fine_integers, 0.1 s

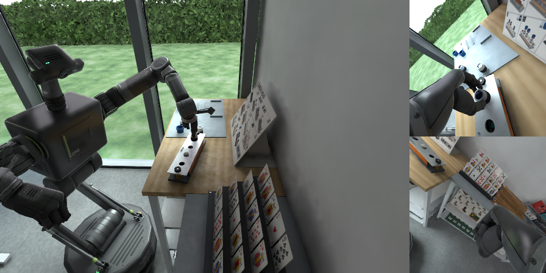R 344 -307 166, -1 0 -100, 94 33 0, 0, tips 21 44 80, 17 48 125, 6 43 74, -10 40 66, -22 39 59. L 480 306 88, 0 0 -100, 33 -94 0, 25, tips 15 -26 125, 24 -66 126, 6 -66 125, -10 -40 65, -21 -39 58. Base. Camera 837 -506 654, -29 78 -55, 94 33 -3
34415,-30746,16621,-18172,-25552,8,0,2117,4402,8027,1717,4792,12454,611,4319,7435,-1014,4000,6588,-2208,3900,5935,47987,30625,8767,-30933,-5325,36,2472,1547,-2649,12475,2409,-6643,12564,601,-6598,12533,-1026,-4041,6498,-2137,-3931,5849,0,0,0

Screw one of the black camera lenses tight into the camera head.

34402,-30741,16635,-18175,-25557,8,0,2101,4431,8015,1700,4787,12487,602,4298,7450,-1003,3995,6632,-2221,3858,5938,48019,30628,8825,-31415,310,56,892,1823,-5514,11434,2206,-5275,12098,553,-5283,12005,-1026,-4040,6222,-2059,-3929,5611,0,2,2
